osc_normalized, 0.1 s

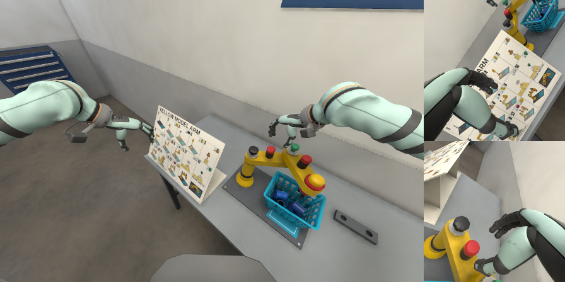R 467 -213 303, -1 1 -100, 90 43 0, 48, tips 13 9 104, 20 70 105, 5 70 105. L 431 248 307, 0 1 -100, -57 82 0, 64, tips 13 -1 104, 20 -78 106, 5 -78 106. Base. Head 2 40. Camera 115 4 631, 72 2 -70, 3 -100 0

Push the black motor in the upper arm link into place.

[0.001, 0.003, -0.063, 0.000, 0.000, 0.000, -0.21, 0.000, 0.000, 0.000, 0.000, 0.000, 0.000, 0.000, 0.000, 0.000, 0.000, 0.000, 0.000, 0.000, 0.000, 0.000, -0.60, 0.000, 0.000, 0.000, 0.000, 0.000, 0.000, 0.000, 0.000, 0.000, 0.000, 0.000, 0.000, 0.000, 0.000]
